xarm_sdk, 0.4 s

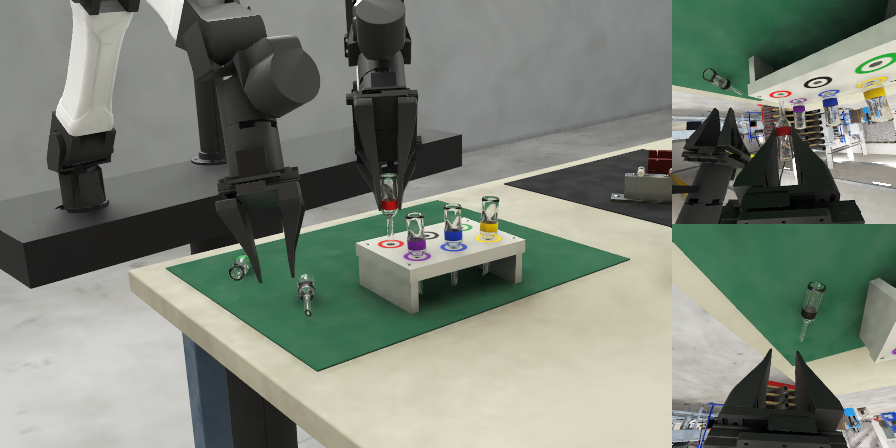R 528 -297 54, 39 -18 -90, 61 79 11, 32. L 555 -151 104, 63 -57 -53, 67 74 1, 19. Camera 1193 -773 359, -73 62 -30, 66 75 -5
right.set_servo_cartesian([528.2, -297.4, 54.3, 173.2, 24.9, 139.6])
right.set_gripper_position(361)
left.set_servo_cartesian([555.0, -151.5, 104.3, 178.6, 58.0, 136.4])
left.set_gripper_position(216)

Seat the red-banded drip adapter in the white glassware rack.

right.set_servo_cartesian([528.1, -297.4, 54.3, 173.2, 24.9, 139.6])
left.set_servo_cartesian([554.8, -151.4, 96.1, 178.6, 58.2, 136.4])
left.set_gripper_position(171)
